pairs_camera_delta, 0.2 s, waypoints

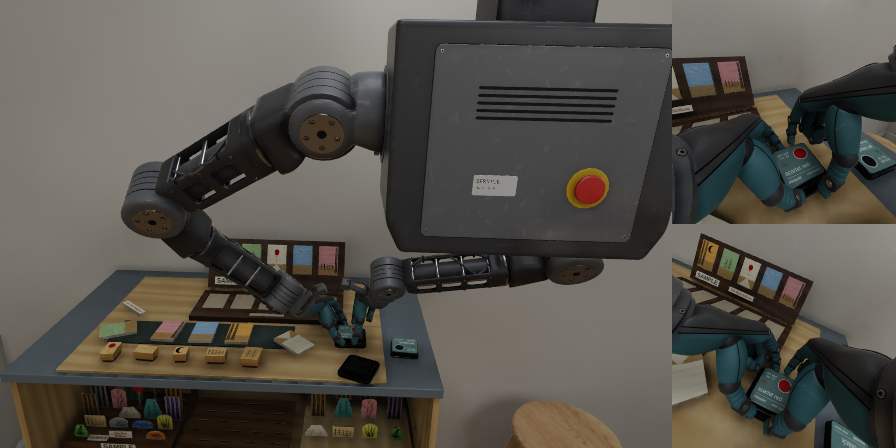R 46 255 1141, -25 91 32, 2 -32 95, 48, tips 15 3 124, 15 89 125, 6 43 75, -10 40 66. L 15 265 1151, 53 83 21, -17 34 -93, 42, tips 19 -8 124, 16 -86 125, 6 -43 72, -10 -41 64. Base. Camera 652, 2 -95 -33

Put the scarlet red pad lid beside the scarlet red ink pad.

R: position x=-2 y=+5 z=+2 rotation rx=+0.3 ry=-1.9 rz=+1.0 grip=-16 thumb thumb_x=+0 thumb_y=+10 thumb_z=+0 index index_x=+0 index_y=-10 index_z=+0 middle middle_x=+0 middle_y=+0 middle_z=+0 ring ring_x=+0 ring_y=+0 ring_z=+0 | L: position x=+0 y=+3 z=+0 rotation rx=+0.0 ry=+0.0 rz=+0.2 grip=-3 thumb thumb_x=-3 thumb_y=-2 thumb_z=+0 index index_x=+0 index_y=+1 index_z=+0 middle middle_x=+0 middle_y=+0 middle_z=-1 ring ring_x=+0 ring_y=+0 ring_z=+0 | base forward=+0 left=+0 turn_left=+0.0
